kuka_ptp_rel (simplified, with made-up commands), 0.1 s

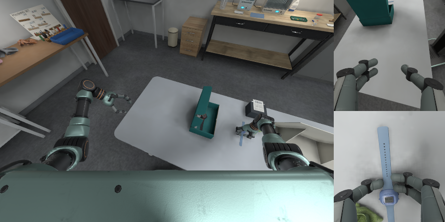R joints 22 34 34 35 -65 -94, 429 -574 -1, 0 0 -100, 46 89 0, 14, tips 0 -19 129, 12 11 130, -12 14 130. L joints 26 24 71 66 -102 -20, 538 259 223, -1 -69 -73, -94 26 -23, 49, tips 0 34 146, 12 -33 147, -12 -32 147. Torso joints 822. Base. Head 0 57. Camera 123 0 820, 54 0 -84, 0 -100 0

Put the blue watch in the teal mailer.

R: PTP_REL {A1 0.04, A2 -0.01, A3 -0.05, A4 -0.02, A5 0.01, A6 -0.02}
R: GRIP(0.0)
L: GRIP(50.1)
